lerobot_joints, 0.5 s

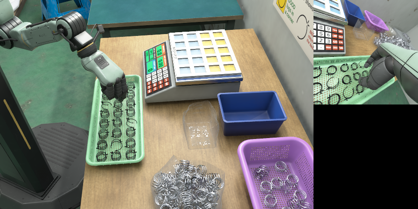R joints 94 -2 118 -6 -79 10, 48 -470 92, 0 0 -100, -25 -97 0, 21, tips 19 28 148, 20 84 150, 8 53 90, -13 49 80. Torso joints 654. Base. Camera -580 -956 822, 62 33 -71, 43 -90 -4
{"j1.pos": 93.5, "j2.pos": -2.1, "j3.pos": 117.5, "j4.pos": -6.4, "j5.pos": -79.1, "j6.pos": 9.9, "grip.pos": 18, "thumb_x.pos": 19.1, "thumb_y.pos": 28.3, "thumb_z.pos": 148.4, "index_x.pos": 20.0, "index_y.pos": 83.6, "index_z.pos": 149.7, "middle_x.pos": 8.1, "middle_y.pos": 52.6, "middle_z.pos": 89.7, "ring_x.pos": -13.2, "ring_y.pos": 48.5, "ring_z.pos": 79.8, "t1.pos": 654.1, "forward.pos": 0.0, "left.pos": 0.0, "turn_left.pos": 0.0}

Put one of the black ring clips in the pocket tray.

{"j1.pos": 94.2, "j2.pos": -2.6, "j3.pos": 113.2, "j4.pos": -7.0, "j5.pos": -74.2, "j6.pos": 10.9, "grip.pos": 18, "thumb_x.pos": 19.0, "thumb_y.pos": 28.0, "thumb_z.pos": 148.4, "index_x.pos": 19.5, "index_y.pos": 82.9, "index_z.pos": 149.7, "middle_x.pos": 7.9, "middle_y.pos": 52.7, "middle_z.pos": 89.4, "ring_x.pos": -13.7, "ring_y.pos": 48.5, "ring_z.pos": 79.9, "t1.pos": 654.1, "forward.pos": 0.0, "left.pos": 0.0, "turn_left.pos": 0.0}
